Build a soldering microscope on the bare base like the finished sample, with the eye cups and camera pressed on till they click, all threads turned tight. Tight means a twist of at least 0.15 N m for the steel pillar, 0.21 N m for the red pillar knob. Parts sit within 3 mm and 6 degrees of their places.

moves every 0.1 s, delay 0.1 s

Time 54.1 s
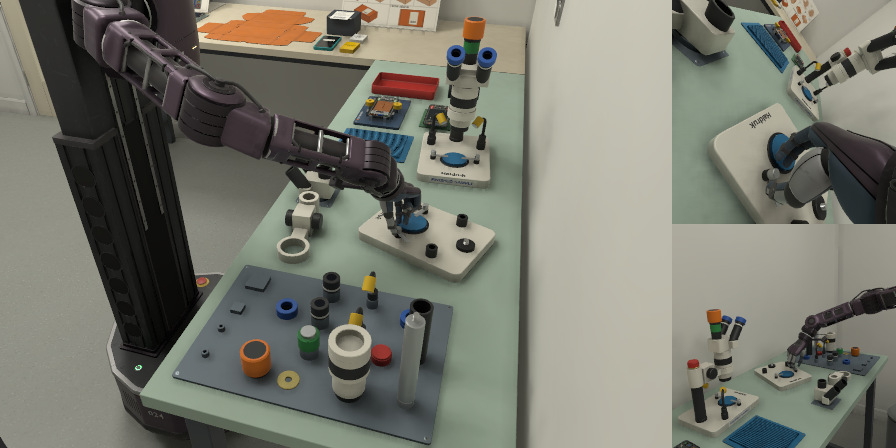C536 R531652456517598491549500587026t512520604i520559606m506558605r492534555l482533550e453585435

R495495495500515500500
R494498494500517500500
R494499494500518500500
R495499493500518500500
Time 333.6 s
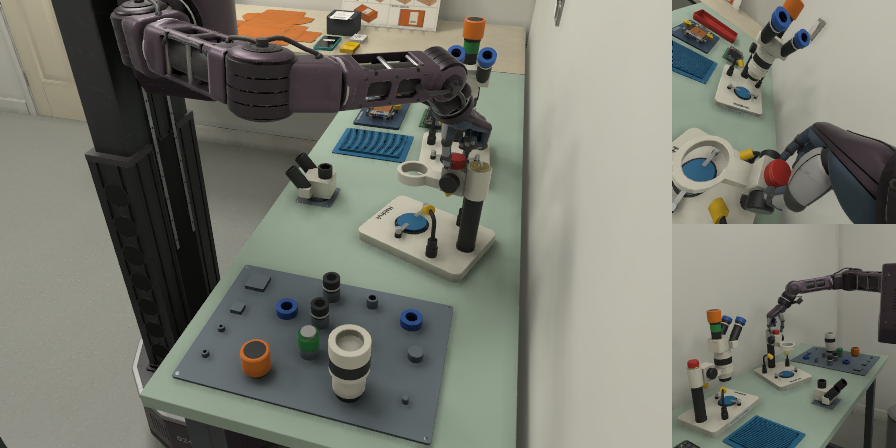C536 R553614453500600500575500566023t513514604i513564605m506537562r491534555l482533550e477564411

hold
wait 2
Rt500505500i500495500
hold
Rt500505500i500495500
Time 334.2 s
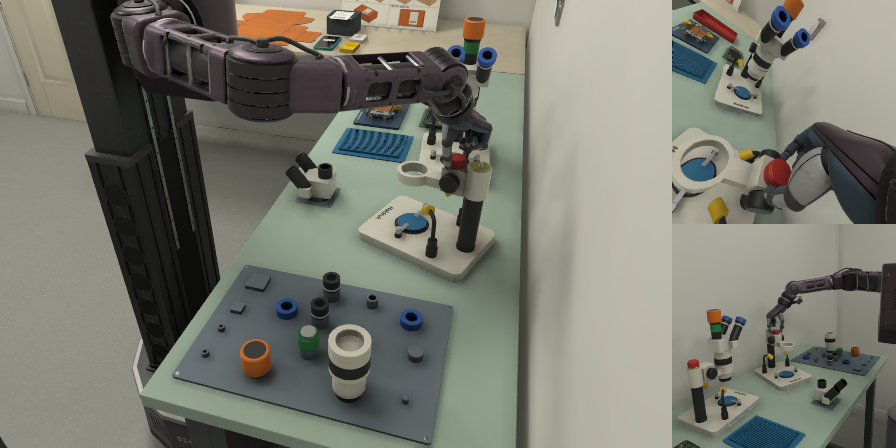C536 R554614453500600500575500566020t513516604i513562605m506537562r491534555l482533550e477564411

Rt500504500i500495500
Ri500496499
Rt501509498i501491498m500500498r500500498l501500499
Rt501514496i502486496m500500497l501500498
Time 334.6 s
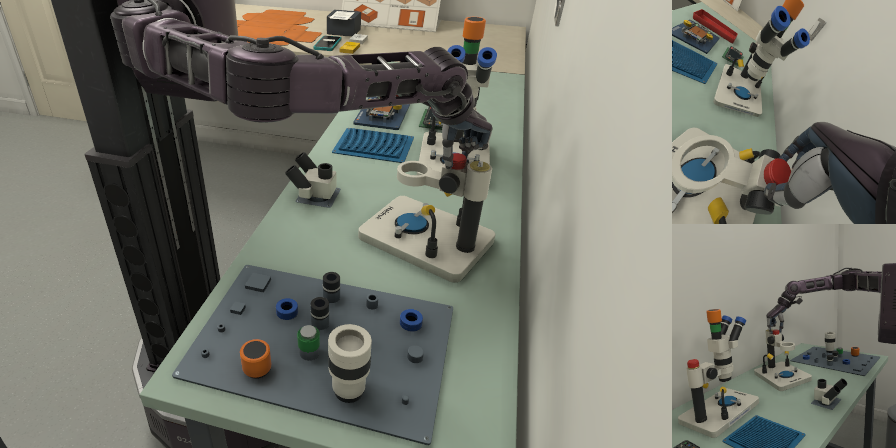C536 R554614453500600500575500566017t513518605i513559605m506537562r491534555l482533550e477564411

Rt501515496r500500497
Rt501515496i502484496m500500497l501500498
Rm500500497r500500498l501500498
Rr500500498l500500498
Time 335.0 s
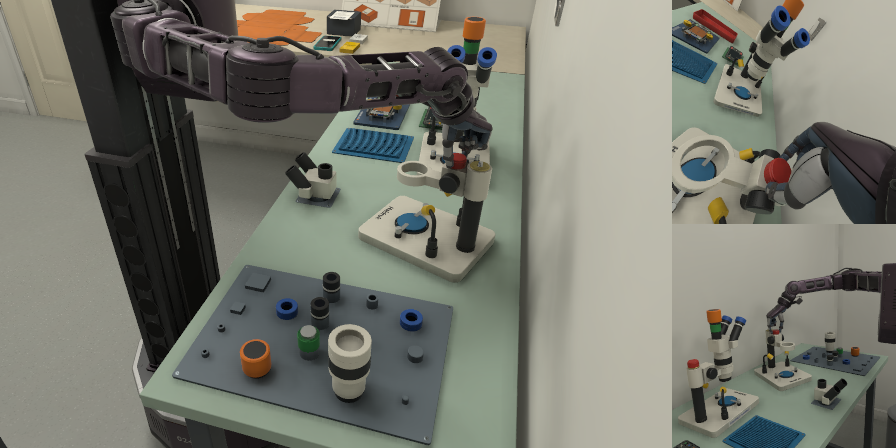C536 R554614453500600500575500566015t513520604i513558605m506537559r491534552l483533547e477564411

Rm500500497r500500498l500500498
hold
R500497501m500500498r500501498l500500498
R500492501m500500498r500501498
R500487501
